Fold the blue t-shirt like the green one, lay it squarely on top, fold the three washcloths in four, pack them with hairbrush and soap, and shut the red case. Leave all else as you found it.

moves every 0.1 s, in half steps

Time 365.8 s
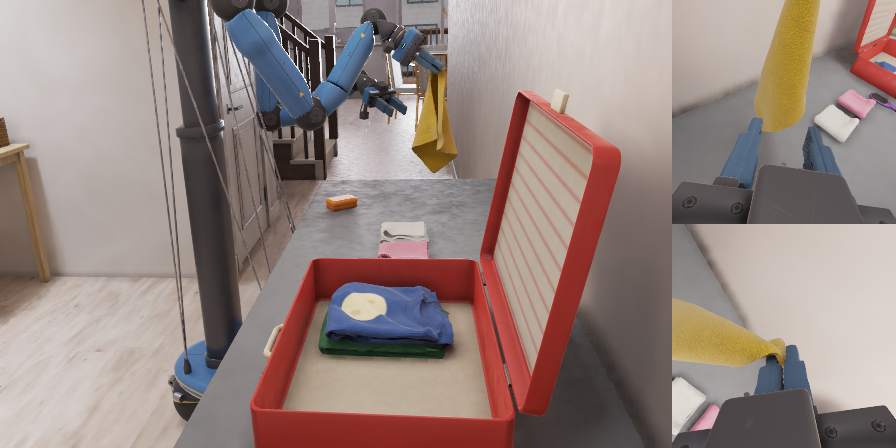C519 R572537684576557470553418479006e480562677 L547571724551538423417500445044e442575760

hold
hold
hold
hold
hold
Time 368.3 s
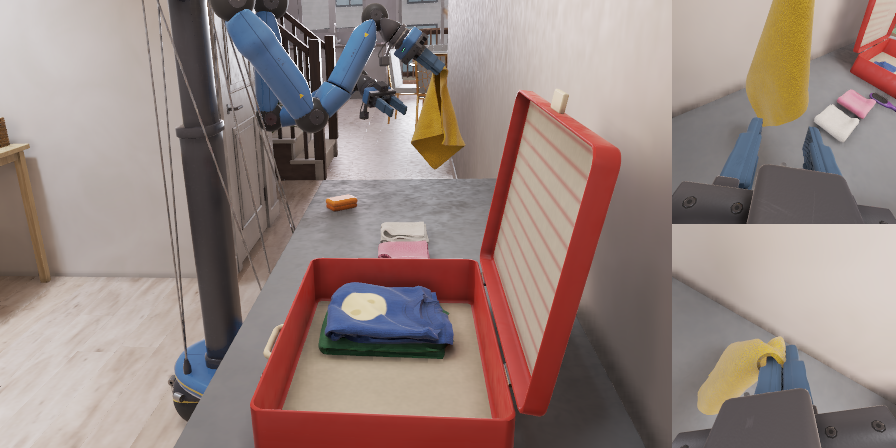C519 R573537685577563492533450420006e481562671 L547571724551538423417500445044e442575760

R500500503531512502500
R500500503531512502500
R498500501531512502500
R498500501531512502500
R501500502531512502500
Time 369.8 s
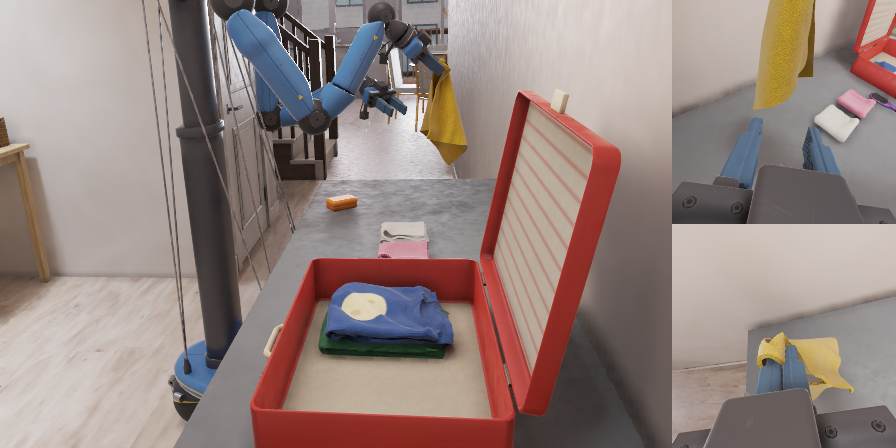C519 R574538687572566523497536407005e483562664 L547571724551538423417500445044e442575760

R500500503529512509500
R501500502530512507500
R501500502532512509500
R498500501530514510500
R498500501528512511500
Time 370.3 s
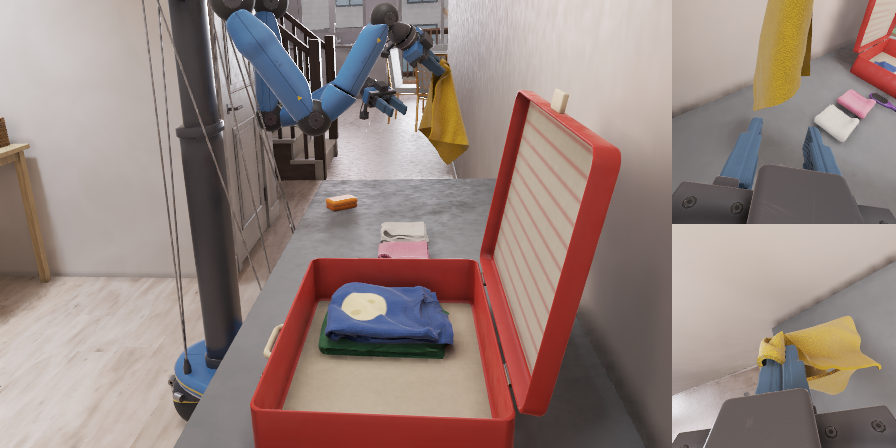C519 R574538687569564533481560422005e483563661 L547571724551538423417500445044e442575760

R500500503528512514500
R501500502528512514500
R501500502528512514500
R501500502528512514500
R501500502528512514500
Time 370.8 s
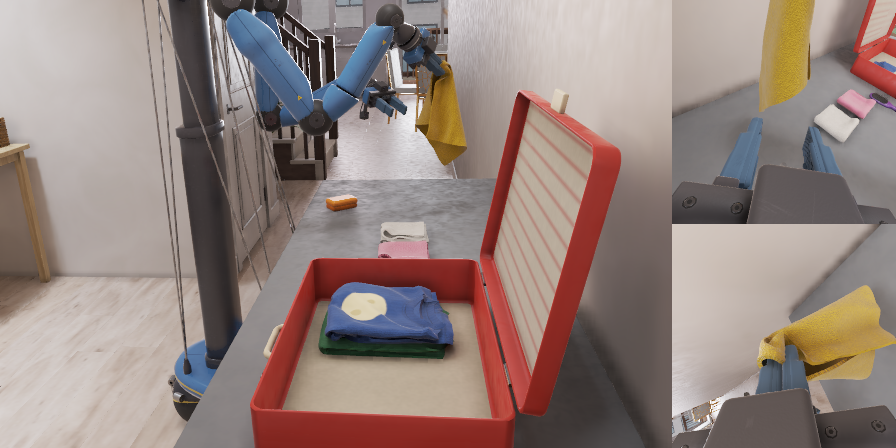C519 R574539688565563542464574444005e484562659 L547571724551538423417500445044e442575760

R500500503529512513500
R500500503529512513500
R500500503526512515500
R500500503526510518500
R500500503526510518500
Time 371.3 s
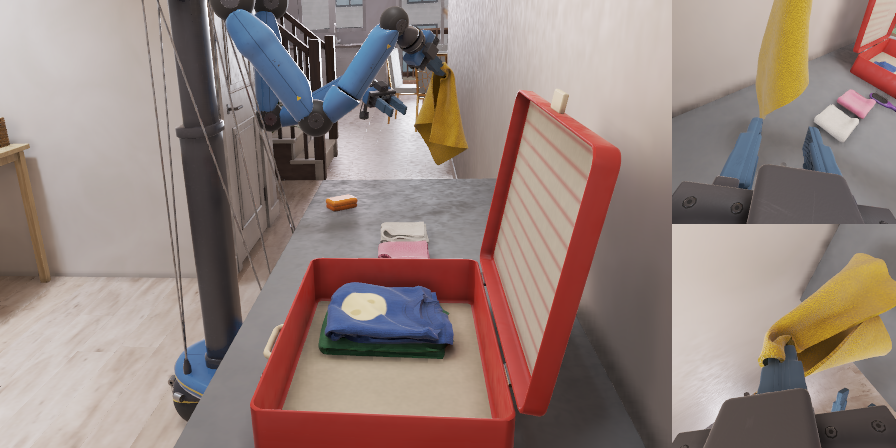C519 R574539689560561552447579470002e485562656 L547571724551537423417500445044e442575760

R501500502526510518500
R501500502527510520500
R500500500525510521500
R498500501524510519500
R500500503526510518500
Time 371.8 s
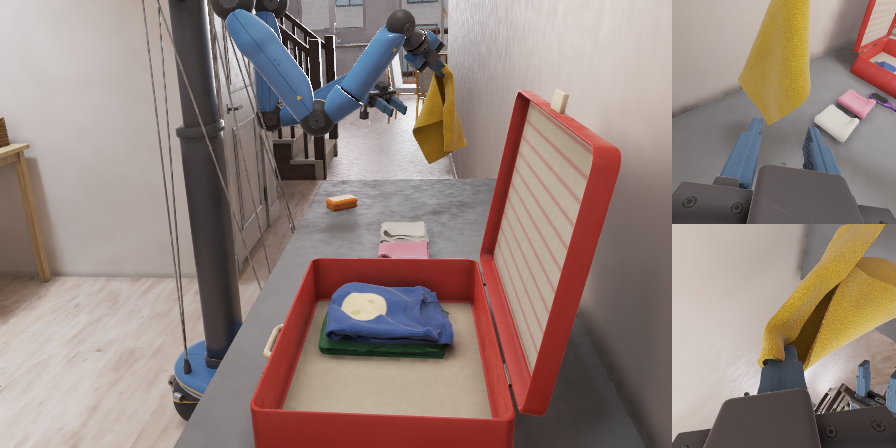C519 R574539689555557561431572494002e486561654 L547571724551538423417500445044e442575760

R501500502527510520500
R501500502524508519500
R501500502519506516500
R500500500514506512500
R498500501508504507500
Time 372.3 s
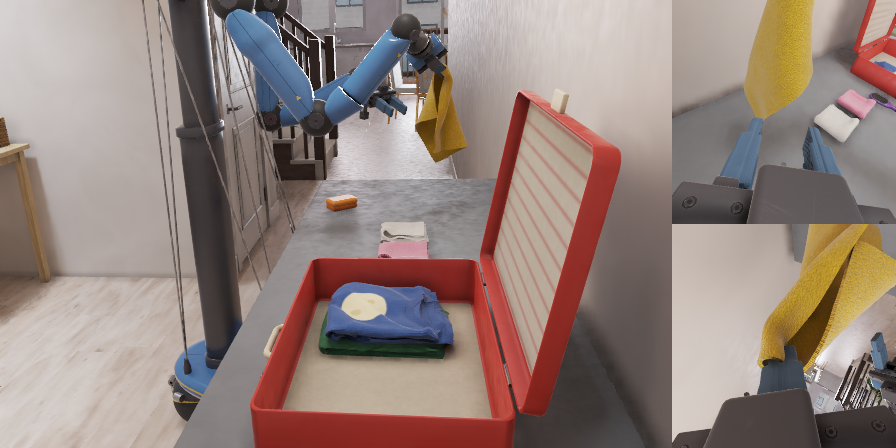C519 R575539689551553568421560512002e486561652 L547571724551538423417500445044e442575760

hold
hold
R500498500
hold
hold
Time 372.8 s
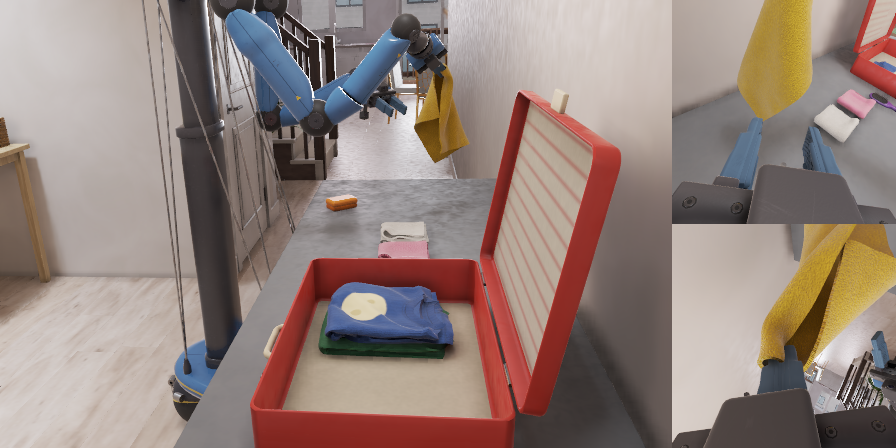C519 R575539690551553568421560512002e486561652 L547571724551538423417500445044e442575760

hold
hold
hold
hold
hold
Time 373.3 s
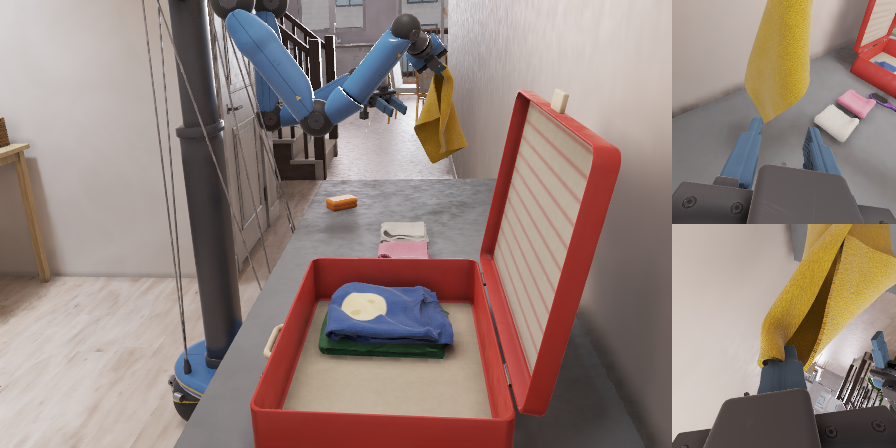C519 R575539690551553568421560512002e486561652 L547571724551537423417500445044e442575760

hold
hold
hold
hold
hold
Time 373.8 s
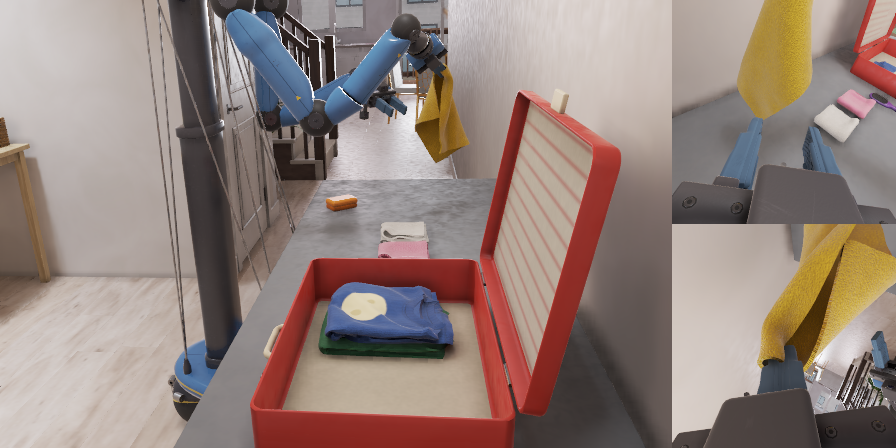C519 R575539690551553568421560512002e486561652 L547571724551538423417500445044e442575760

hold
hold
hold
hold
hold
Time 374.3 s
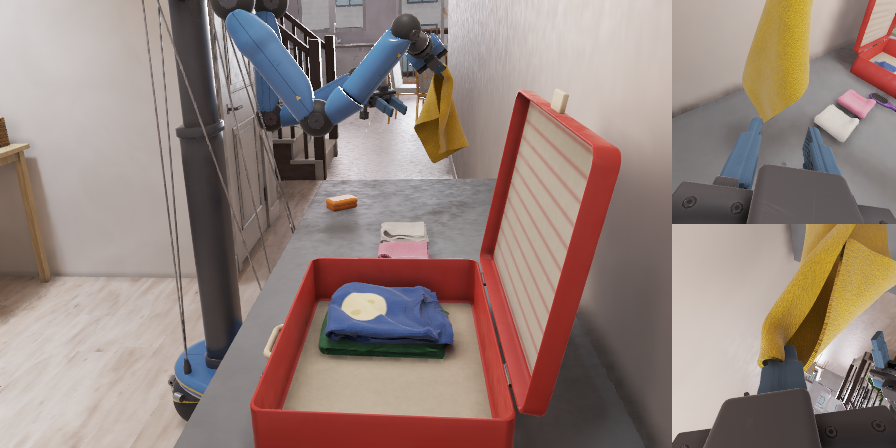C519 R575539690551553568421560512002e486561652 L547571724551538423417500445044e442575760

hold
hold
hold
hold
hold
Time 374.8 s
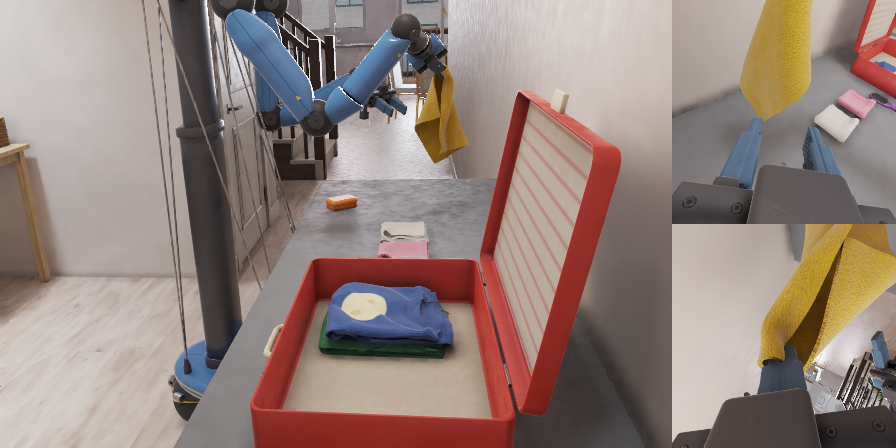C519 R575539690551553568421560512002e486561652 L547571724551538423417500445044e442575760

hold
hold
hold
hold
hold
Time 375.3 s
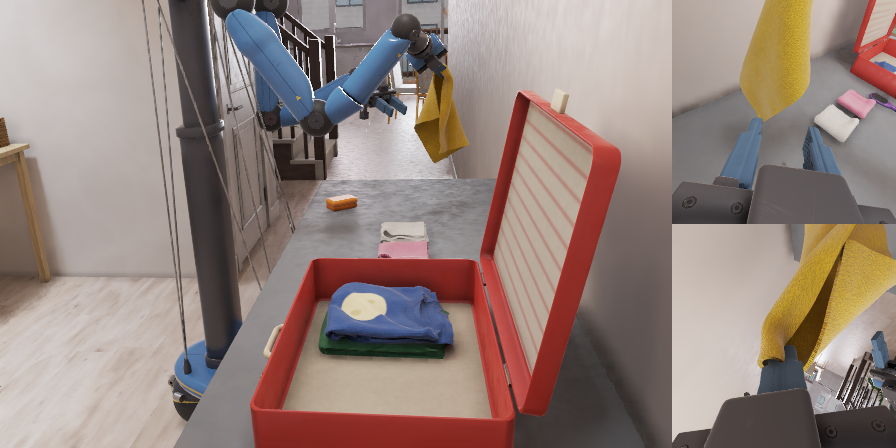C519 R575539690551553568421560512002e486561652 L547571724551538423417500445044e442575760

hold
hold
hold
hold
hold
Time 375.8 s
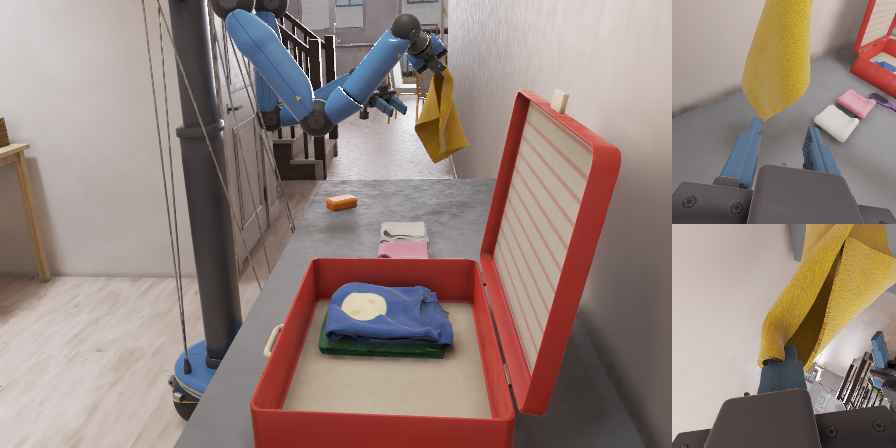C519 R575539690551553568421560512002e486561652 L547571724551538423417500445044e442575760

hold
hold
hold
hold
hold
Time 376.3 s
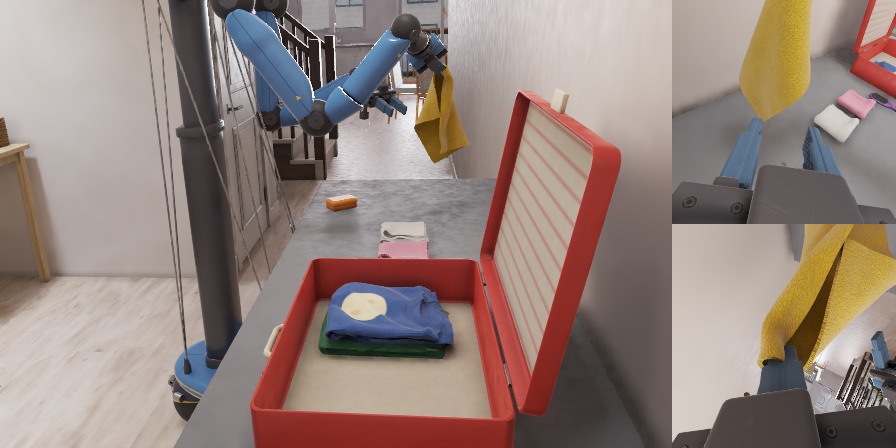C519 R575539690551553568421560512002e486561652 L547571724551538423417500445044e442575760

hold
hold
hold
hold
hold
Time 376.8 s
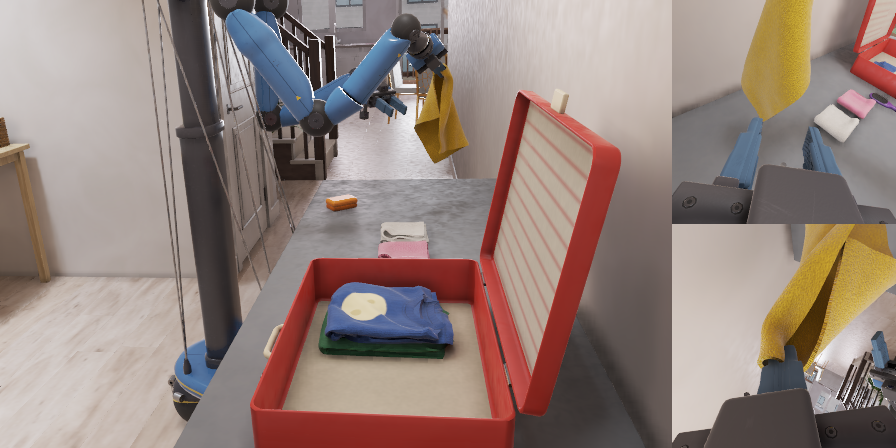C519 R575539690551553568421560512002e486561652 L547571724551538423417500445044e442575760

hold
hold
hold
hold
hold
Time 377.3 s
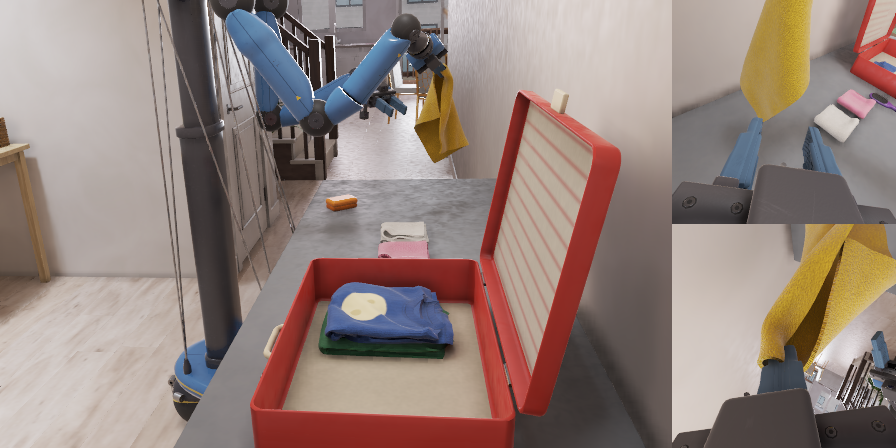C519 R575539690551553568421560512002e486561652 L547571724551538423417500445044e442575760

hold
hold
hold
hold
hold
hold
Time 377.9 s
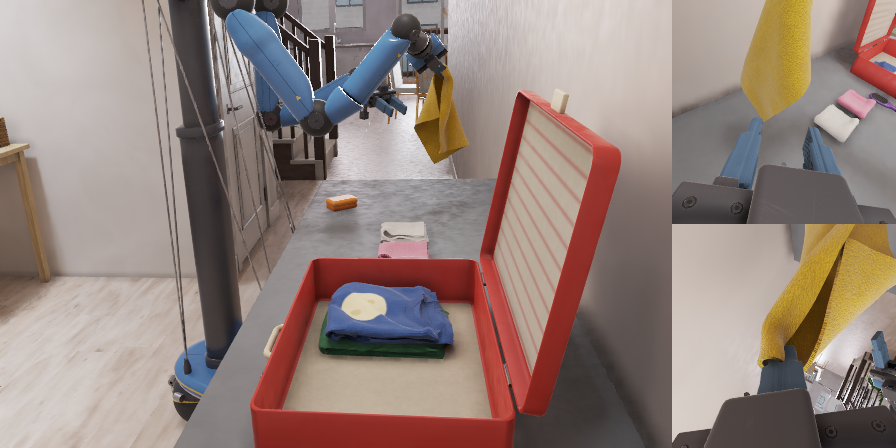C519 R575539690551553568421560512002e486561652 L547571724551538423417500445044e442575760

hold
R500500500500504500500 L499504498499498498500
R500500500502510499500 L498508494499494498500
R501498502502516499500 L498512491498488497500
R501496502500520500500 L497514490496486495500
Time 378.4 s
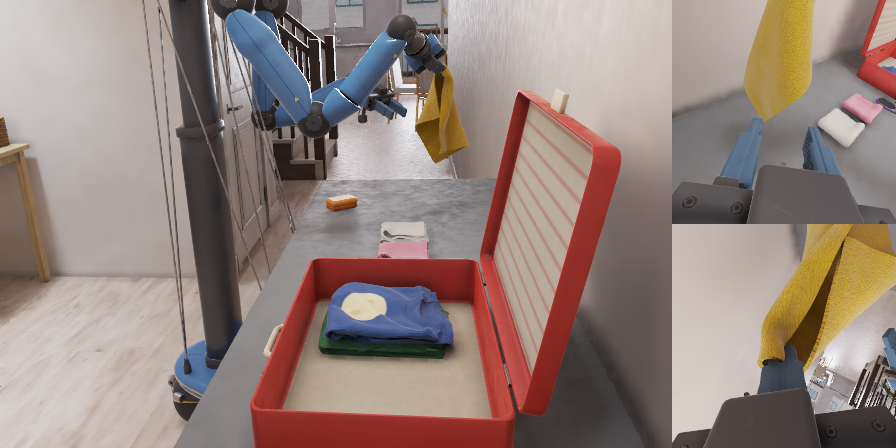C519 R575539690557553563423560519002e484563653 L547573723557535426420501440044e439575760

R500498500500520500500 L497516490496486498500
R501498502500522500500 L499518488496484498500
R503498500500522500500 L499518486496484495500
R503498500500520500500 L499516486496486495500
R503500500500520500500 L499514486498486497500
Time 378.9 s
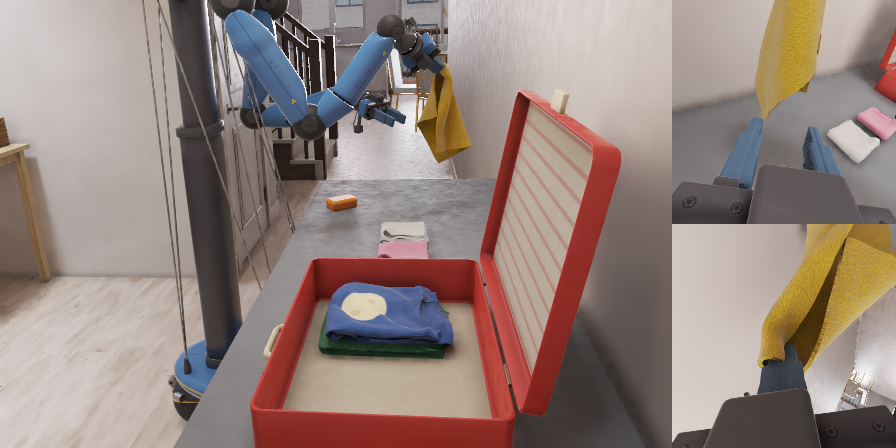C519 R576539690568553550428560534002e480564656 L547578719568531433430501429044e429573761

R501498502500522500500 L499514486498484497500
R501498502502522499500 L499516486496484498500
R501498502502522499500 L501514484496486498500
R502498499500522500500 L500512483498486497500
R503498500500520500500 L498512484496484495500
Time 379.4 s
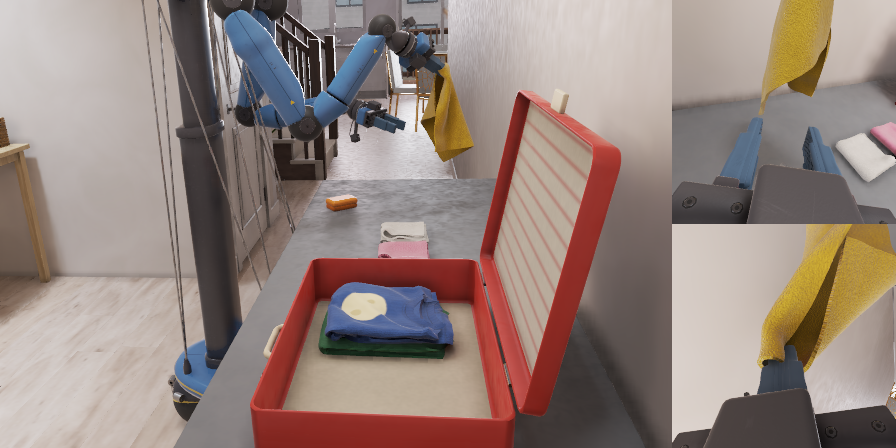C519 R576538690577553535436560549002e477566660 L547582715578527443441501419044e424572766

R503498500500520500500 L499512486496484495500
R503498500500522500500 L500510483498486497500
R501498502500522500500 L501510482498486497500
R500498500500522500500 L500510480498486497500
R502500499500520500500 L501508482498486497500
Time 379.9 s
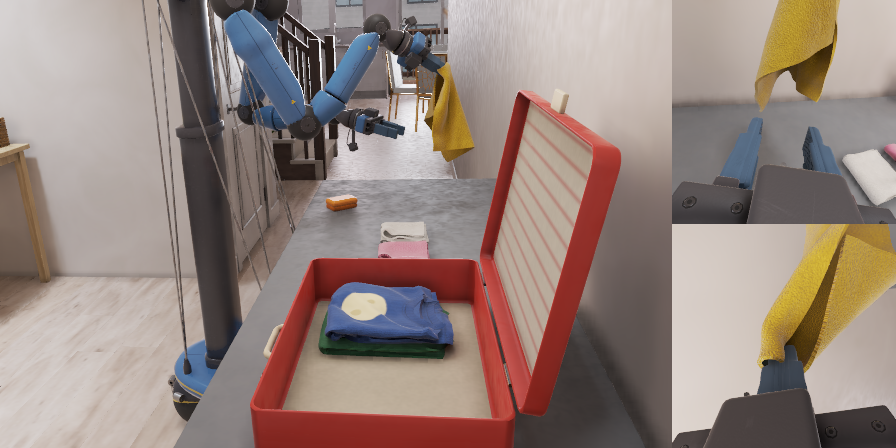C519 R577538690583553519447560560002e476566664 L547585710586523454453500412044e425572773

R503500500500516500500 L503506483499486496500
R503498500500516500500 L503504480498488494500
R502498499500518500500 L505504479498488494500
R500498500500520500500 L505504479499486496500
R501498502500522500500 L506506478496486495500
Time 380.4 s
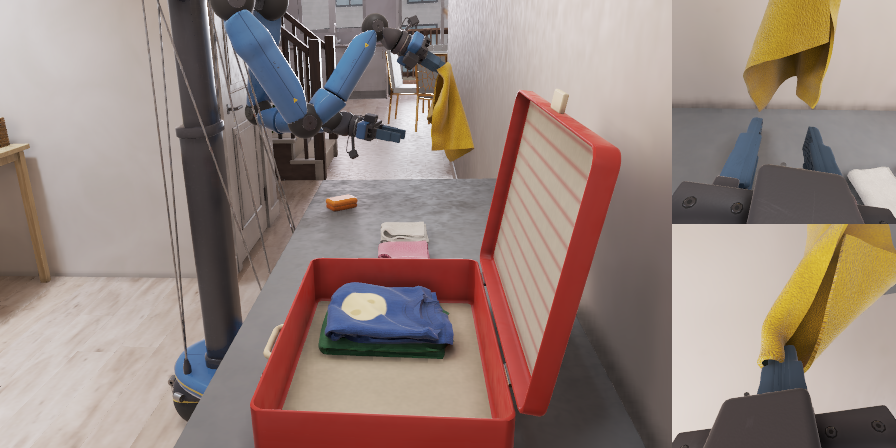C519 R577538690584553504459560569002e477565668 L548587704592518465464501407044e432573775

R503500500500522500500 L508504477496484495500
R503500500500522500500 L508504474498484494500
R501498502500520500500 L510504473498484494500
R503498500500520500500 L510506473499486496500
R503498500500522497500 L509504471499486496500
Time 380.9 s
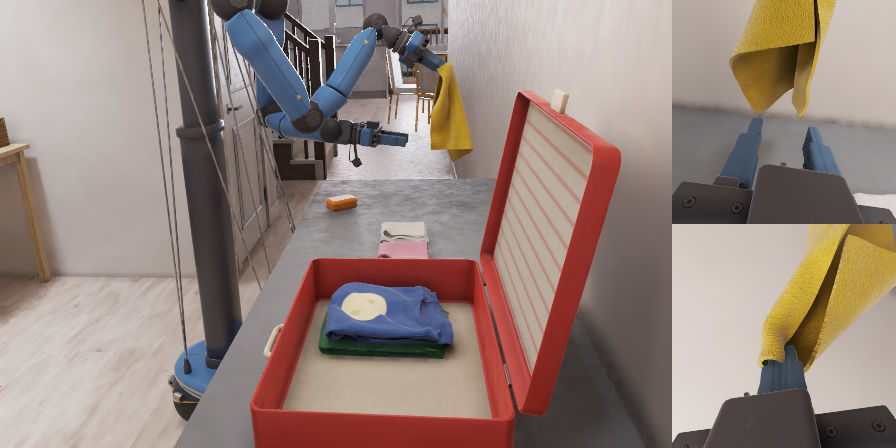C519 R578538690584553487473560576002e478563673 L551588696597512478478501402044e441575771

R501498502499522498500 L509504471496484495500
R500498500500520500500 L510502473496486495500
R500498500500514500500 L506500478499490496500
R501498502500510500500 L504500485500494497500
hold
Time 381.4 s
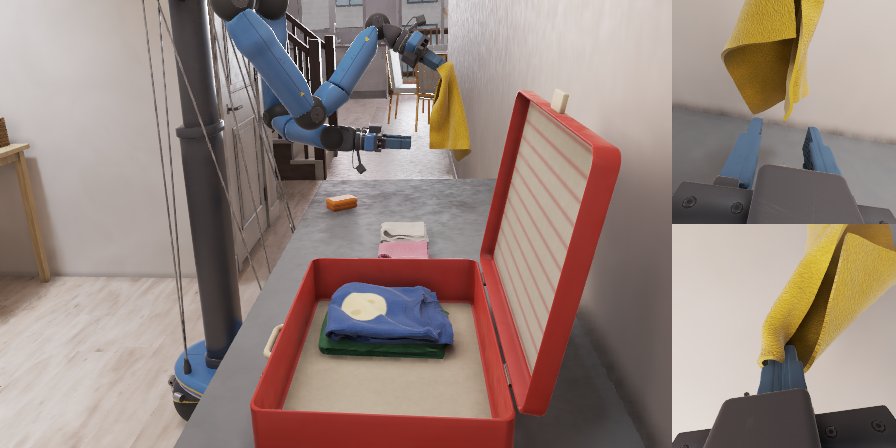C519 R579538691581553475485560578002e480561677 L553589690599508488488500401044e448576763

hold
hold
hold
L500500500
hold
hold
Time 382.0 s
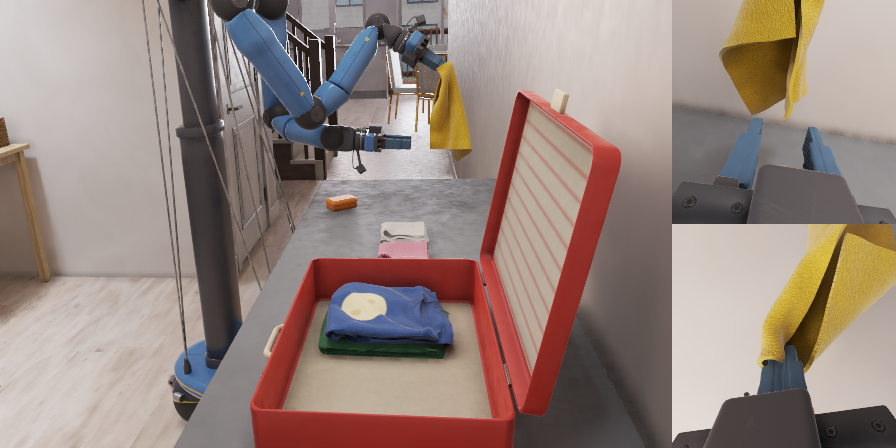C519 R579538691581553475484560578002e480561677 L553589691599508488488500401044e449576762

hold
hold
hold
L510500497
L521502495
L533502491
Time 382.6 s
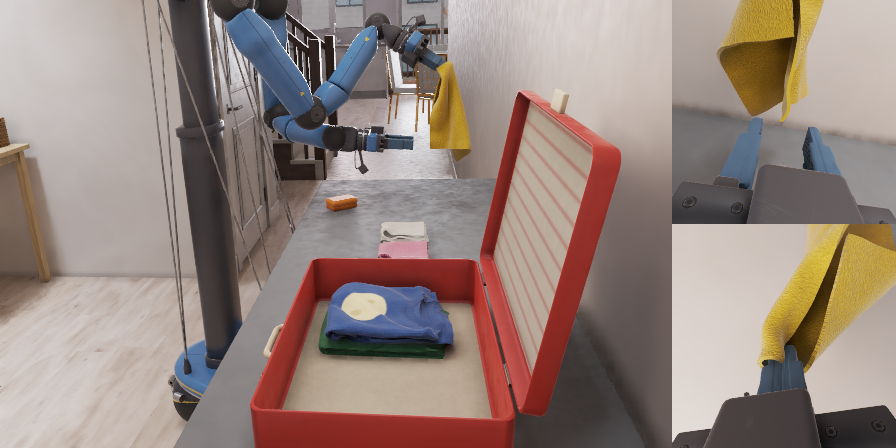C519 R578538691581553475484560578002e480561677 L555589690599508488488500401044e450576761

L541502488
L544504490
L546504491
L547502493
L544502495
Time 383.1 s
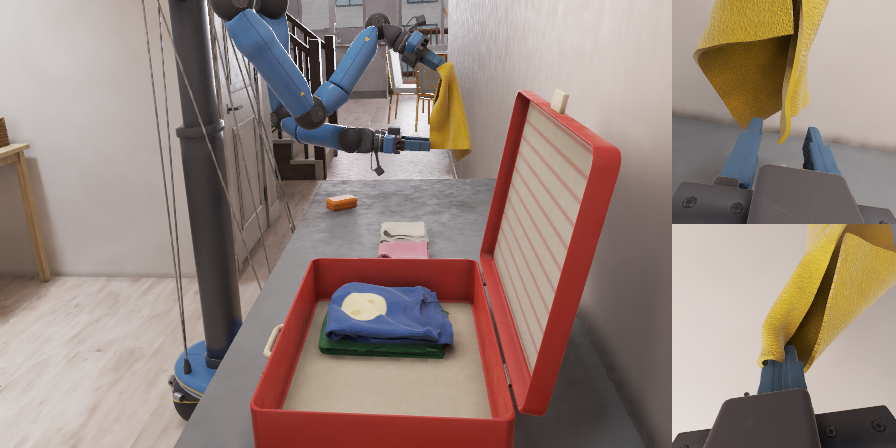C519 R578538691581553475484560578002e480561677 L568590687599508488488500401044e456575753

L535502497
L525502497
L513502498
hold
hold
hold
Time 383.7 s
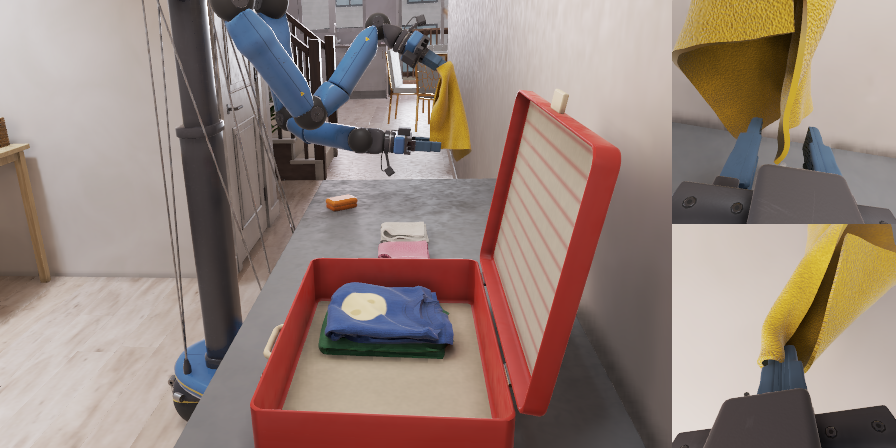C519 R578538691581553475484560578002e480561677 L574590687599508488488500401044e460575750

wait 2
L500498500500500500460
L498498501500500500460
L498500501500500500460
hold
L499500498500500500461
hold
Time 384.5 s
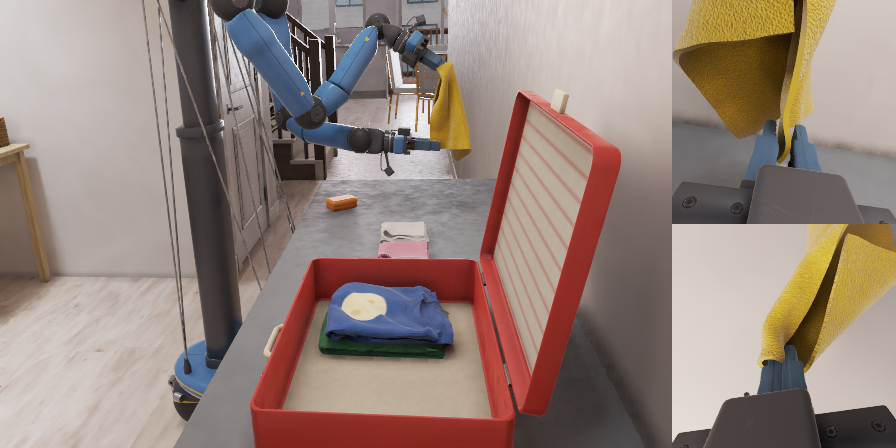C519 R578538691581553475484560578002e480561677 L573591687599508488488500401010e460575750

L500498500
hold
hold
hold
hold
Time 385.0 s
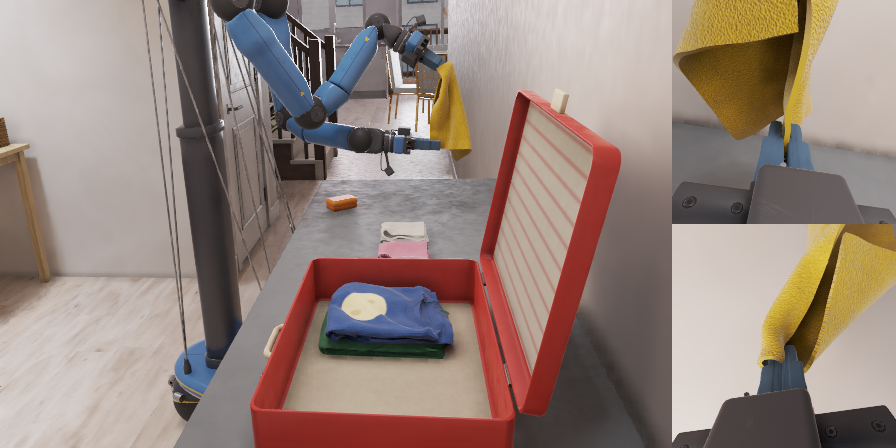C519 R578538691581553475484560578002e480561677 L573590687599508488488500401007e460575750

hold
hold
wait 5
R499500496503496500500 L501498504504502502500
R500500493503492500500 L500496510509504506500
R499502488502490503500 L500492517515508507500
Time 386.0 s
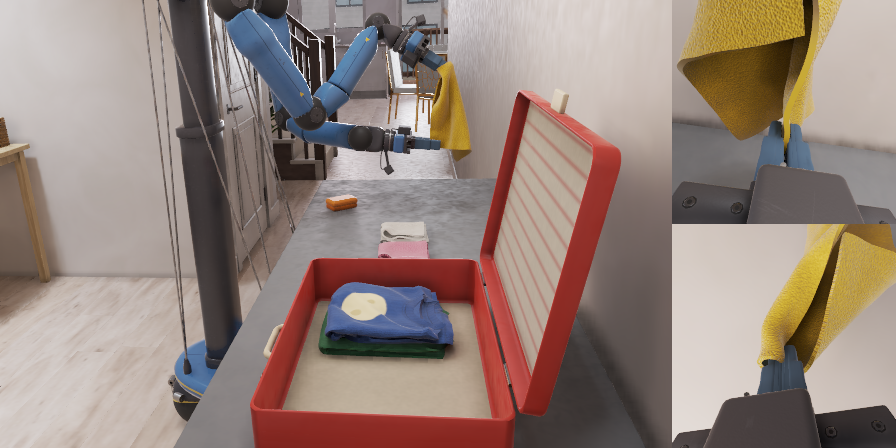C519 R579538690582554479482559579002e480562676 L574590688599511487486503401007e459575751

R499502486504486505500 L501490522519512506500
R498502487505484504500 L499490523520512507500
R498504487505484504500 L501488522522512509500
R498504487505484504500 L501490522522512509500
R499506488505484504500 L501490522520512507500
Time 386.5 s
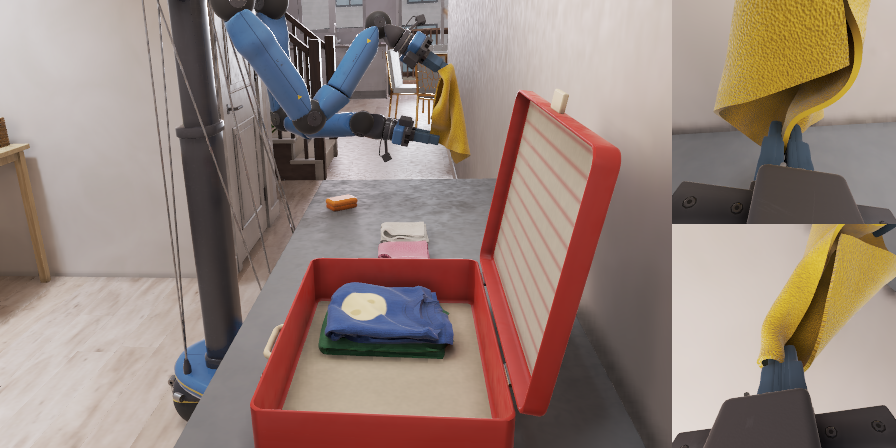C519 R578539686581558493468555577002e479563671 L574587694595522479474520405007e455575756

R499506488504484505500 L501490522520514507500
R499506488504484505500 L501490522522514509500
R497506490506482505500 L501490522522512509500
R497506490506482505500 L500490520522512509500
R497508490504484505500 L500490520523512508500
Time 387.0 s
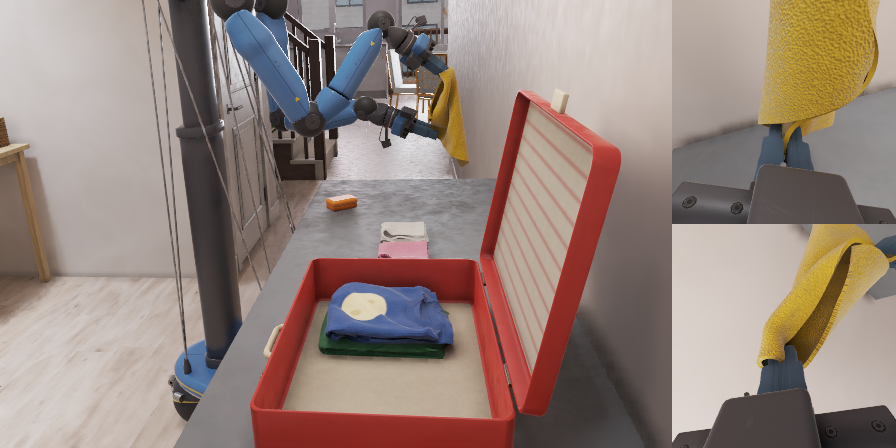C519 R578541683579561509453550573002e480564665 L574585700590534473461535415007e454576758

R497510492504484505500 L500492520523512508500
R497510492505484504500 L500490520520514507500
R497508492505484504500 L500490520520514507500
R497508492504484505500 L500490520522512509500
R496508495504482505500 L500490517522512509500
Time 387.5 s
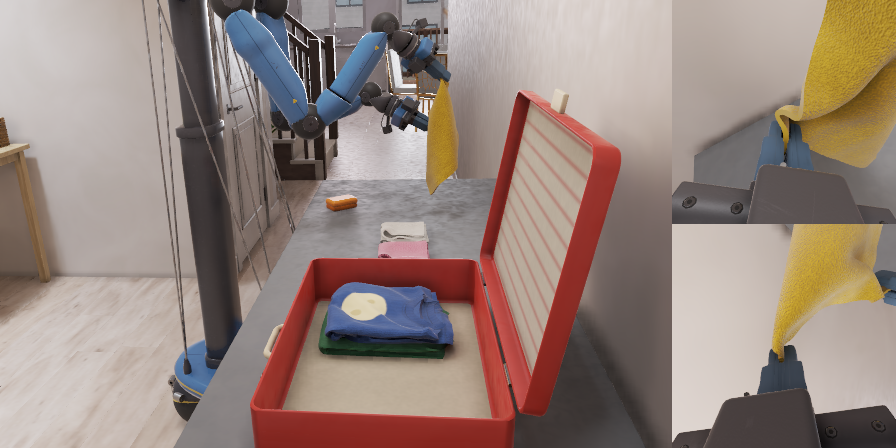C519 R577544681574564523441545567002e480565660 L574582706583547470448548429007e456575758

R496510495505482504500 L500492517522512509500
R496510495505484504500 L500490517520512507500
R498510497504484505500 L500490520520512507500
R496512498504484505500 L500490520520512510500
R495514496504484505500 L501490519520512510500
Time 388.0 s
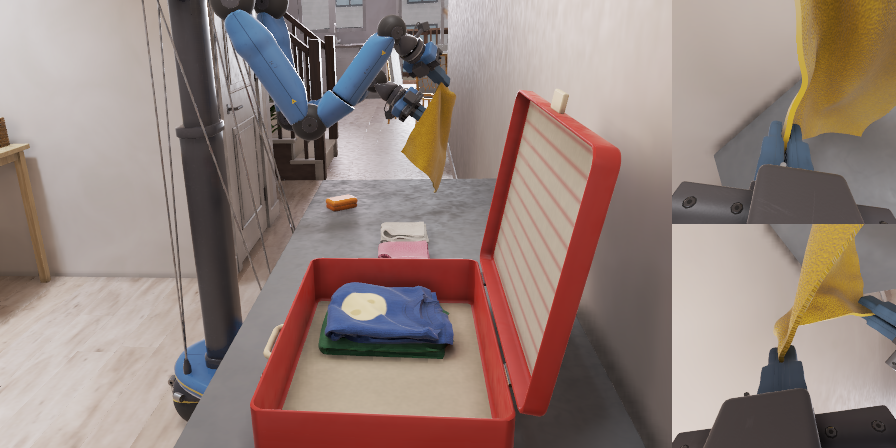C519 R576547680567565537429540558002e480565656 L574579711575559471436555446007e461575756

R496516495504484505500 L500492517522512509500
R498518497506484505500 L502490516522512509500
R495518496506484505500 L502490516522512509500
R495520496504482505500 L503488518520512507500
R495520496504482505500 L501490519520512507500
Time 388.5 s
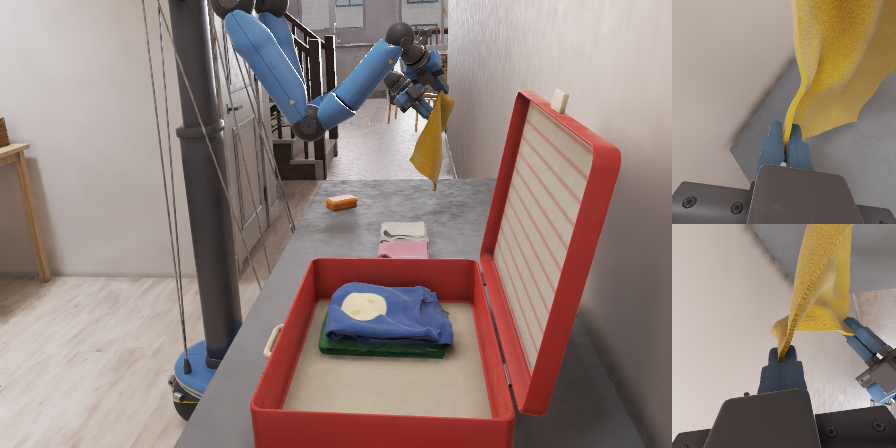C519 R575552679557566549419534548002e481564652 L575577716567570476426559466007e469573754

R494520499505484504500 L500490517522512509500
R494522499505484504500 L502490516522512509500
R494524499504484505500 L502490516522512509500
R495524496504484505500 L502488516519512509500
R493526498504484505500 L502488516519512509500
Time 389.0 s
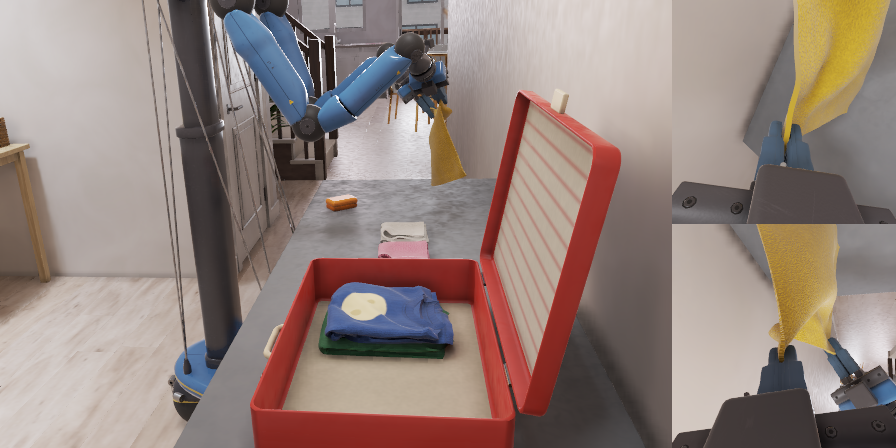C519 R574558678546565560411529536002e481564649 L575574720558580483419557487007e477571751

R493526500505484504500 L502490516522514509500
R496526501505484504500 L503490515522514509500
R496526501504484505500 L503490515520512507500
R496520501502486503500 L502490513518508507500
R496514501501490502500 L502492509512506506500
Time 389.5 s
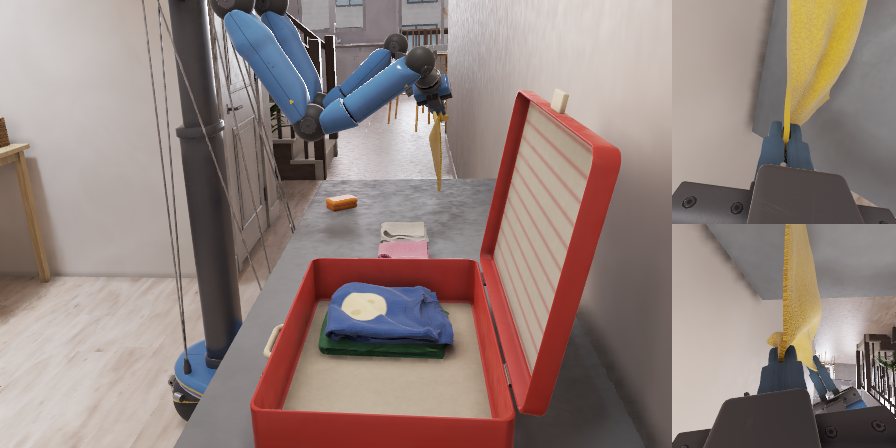C519 R572565678534564569406524523002e482563648 L576571724550586493414551507007e485568749

R497506500
hold
hold
hold
hold
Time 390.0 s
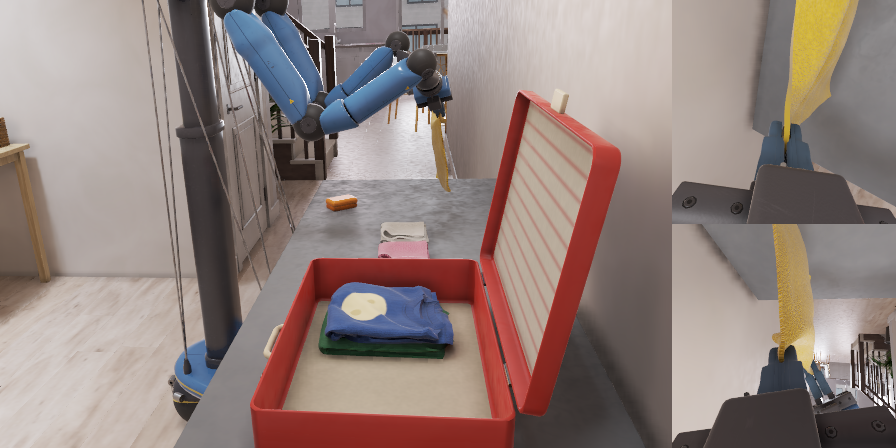C519 R572566678532564569405524522002e482563648 L576571725549587494414550509007e486567749

R500500500
hold
hold
hold
hold
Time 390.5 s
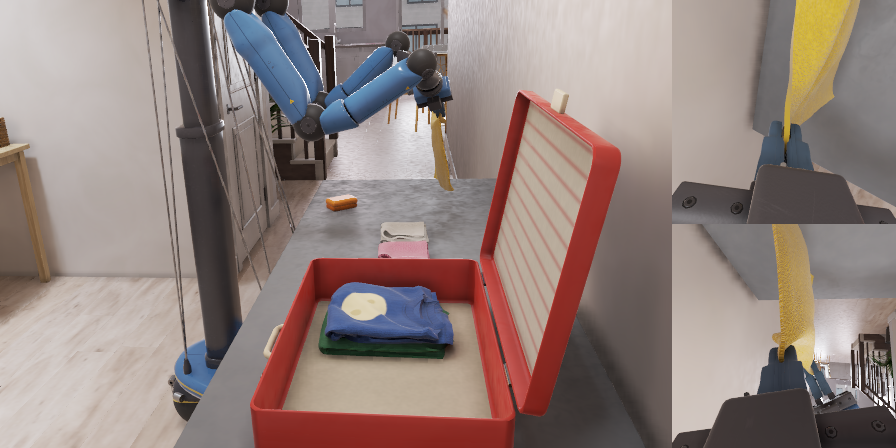C519 R572566678532564569405524522002e482563648 L576571725549587494414550509007e486567749

hold
hold
hold
hold
hold
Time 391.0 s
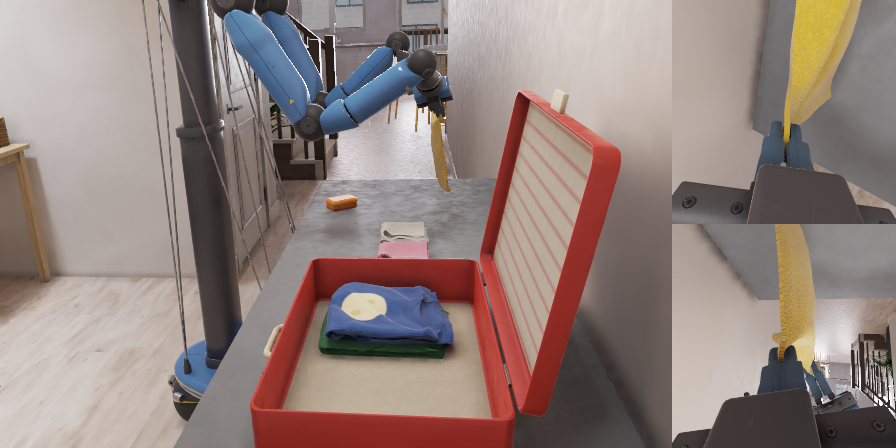C519 R572566678532564569405524522002e482563648 L576571725549587494414550509007e486567749

hold
hold
hold
hold
hold
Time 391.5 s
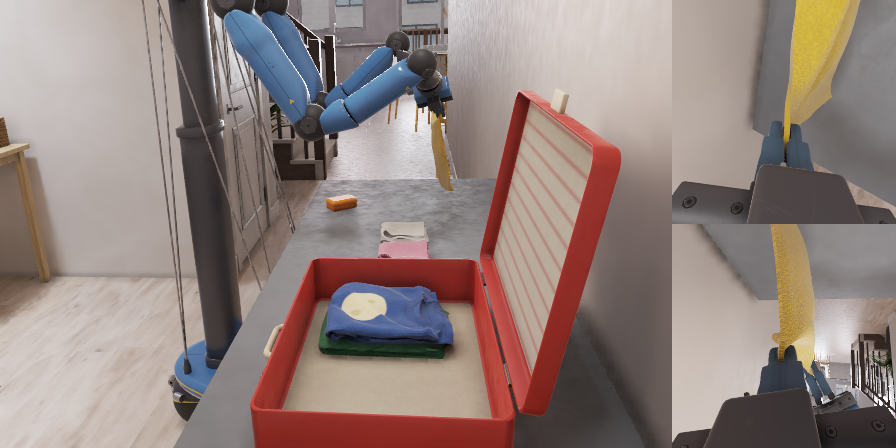C519 R572566678532564569405524522002e482563648 L576571725549587494414550509007e486567749

hold
hold
hold
hold
hold
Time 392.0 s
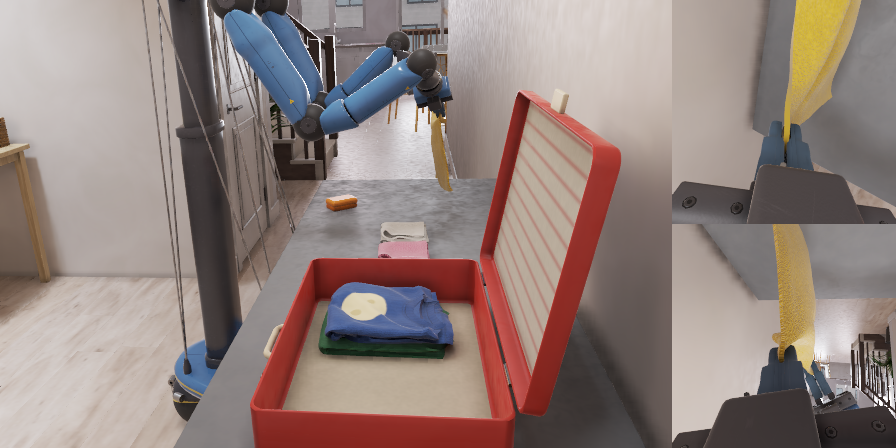C519 R572566678532564569405524522002e482563648 L576571725549587494414550509007e486567749

hold
hold
R500502500 L500502500
R500510497500498503500 L507510500501502502500
R502520493499496506500 L517520500
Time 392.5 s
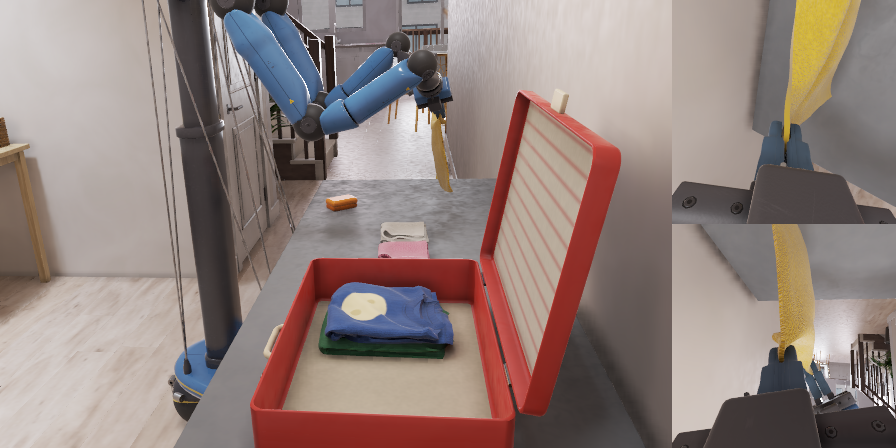C519 R572568678531565570405523521002e482563647 L577572725549587494413549510007e486567749

R504532489499496508500 L522534499501500502500
R504544489499498508500 L519546499502500503500
R498552491499498506500 L509552498
R491554492 L498554501
R485554493 L491554502
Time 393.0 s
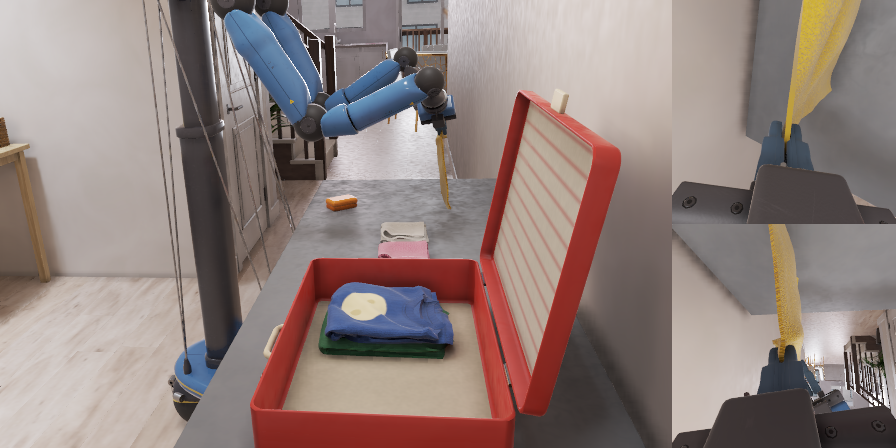C519 R572580676526567570403518519002e481564647 L581585724547588495412547510007e484568750

R482552496 L488552501
R479550498497498500500 L487548502499502498500
R477548499498498497500 L481548504499502496500
R471548501498498497500 L474548505499500496500
R467544502498498497500 L468546504499500496500
